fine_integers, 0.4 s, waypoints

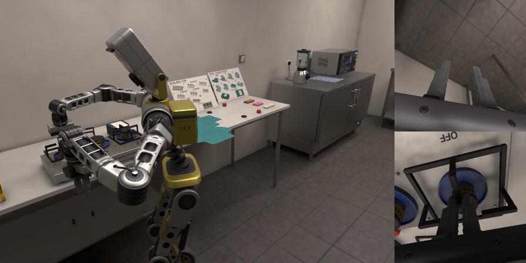R 521 -205 146, 11 -21 -97, 87 49 0, 8. L 332 300 163, 0 0 -100, -77 63 0, 30. Base. Camera 83 1168 702, -17 -91 -37, -98 19 -3
52145,-20495,14647,14832,25277,-1784,779,33196,29963,16280,-13470,28380,4,2998,0,0,0

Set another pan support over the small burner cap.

52163,-20528,12994,14813,25206,-1824,0,33156,29977,16292,-13467,28377,-2,2998,-6,1,0
